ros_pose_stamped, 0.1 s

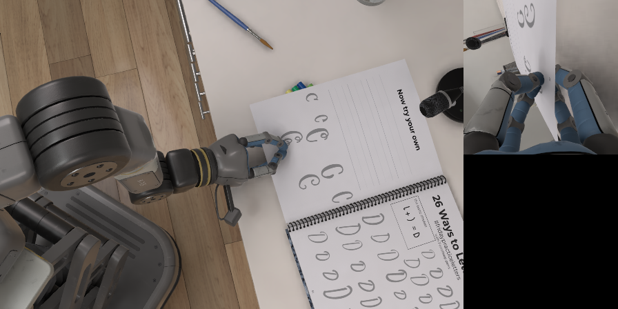R 425 -322 34, 68 -62 -38, 43 76 -49, 0, tips 0 -3 121, 10 0 124, 0 10 124, -9 0 123. Camera 205 -365 880, 20 12 -97, 51 -86 0
pose: {position: {x: 0.4253, y: -0.3217, z: 0.0339}, orientation: {x: 0.076, y: 0.826, z: -0.336, w: 0.446}}
gripper: {position: 0.0001}
thumb: {thumb_x: 0.0000, thumb_y: -0.0034, thumb_z: 0.1214}
index: {index_x: 0.0096, index_y: 0.0000, index_z: 0.1236}
middle: {middle_x: 0.0000, middle_y: 0.0101, middle_z: 0.1238}
ring: {ring_x: -0.0089, ring_y: 0.0000, ring_z: 0.1232}

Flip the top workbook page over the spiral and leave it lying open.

pose: {position: {x: 0.4252, y: -0.3221, z: 0.0335}, orientation: {x: 0.077, y: 0.827, z: -0.335, w: 0.445}}
gripper: {position: 0.0000}
thumb: {thumb_x: 0.0000, thumb_y: 0.0019, thumb_z: 0.1188}
index: {index_x: -0.0020, index_y: -0.0010, index_z: 0.1171}
middle: {middle_x: -0.0010, middle_y: 0.0013, middle_z: 0.1192}
ring: {ring_x: -0.0021, ring_y: 0.0000, ring_z: 0.1193}
